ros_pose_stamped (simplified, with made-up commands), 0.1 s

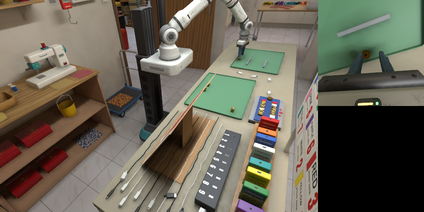R 481 430 59, 1 0 -100, -28 -96 0, 39. Base. Camera 706 -1102 642, -47 65 -59, 84 53 -9
pose: {position: {x: 0.4814, y: 0.4305, z: 0.0587}, orientation: {x: -0.990, y: 0.140, z: -0.004, w: 0.000}}
gripper: {position: 0.0389}
base: {forward: 0.0000, left: 0.0000, turn_left: 0.000}

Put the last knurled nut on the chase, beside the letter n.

pose: {position: {x: 0.4720, y: 0.4503, z: 0.0445}, orientation: {x: -0.996, y: 0.092, z: -0.003, w: 0.002}}
base: {forward: 0.0001, left: 0.0000, turn_left: 0.000}
